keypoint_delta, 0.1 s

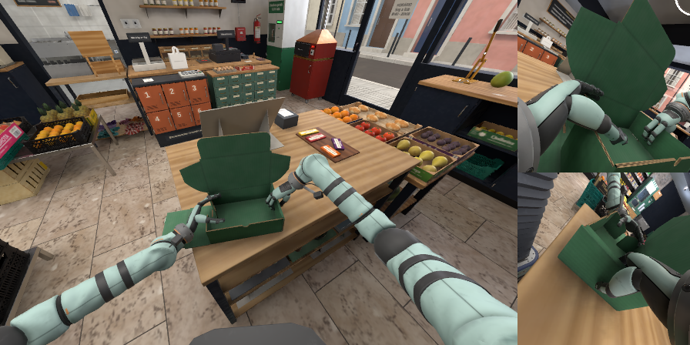R 74 525 390, -5 100 -1, -98 -5 -18, 4, tips 13 40 103, 18 56 104, 4 57 103. L -129 484 352, 95 10 30, 27 21 -94, 81, tips 15 5 103, 18 -89 104, 3 -90 105. Base. Camera 1418, 0 67 74, 100 0 0

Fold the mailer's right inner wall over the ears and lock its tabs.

R497501500496500500505501501t503520489i500488496m500493496 L501496499497492514504500487t497490503i500511501m499508500 B500500500
